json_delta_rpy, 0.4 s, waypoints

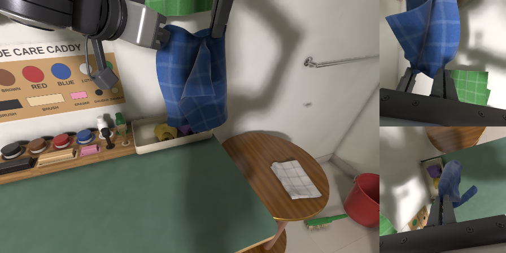R 518 -137 1201, 33 6 -94, -93 -15 -34, 4. L 515 -28 1194, 74 -57 -35, 65 75 16, 2. Base. Head -10 37. Camera 126 -15 1264, 79 -14 -60, -17 -99 0

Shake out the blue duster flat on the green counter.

{"right": {"position": {"x": -0.1, "y": -0.2, "z": 0.1}, "rotation": {"roll": 0.1, "pitch": 0.0, "yaw": -0.1}}, "left": {"position": {"x": 4.0, "y": 1.1, "z": 12.6}, "rotation": {"roll": 0.8, "pitch": 6.4, "yaw": 1.3}, "grip": 0.03}, "head": {"pan": 0.0, "tilt": -0.1}}
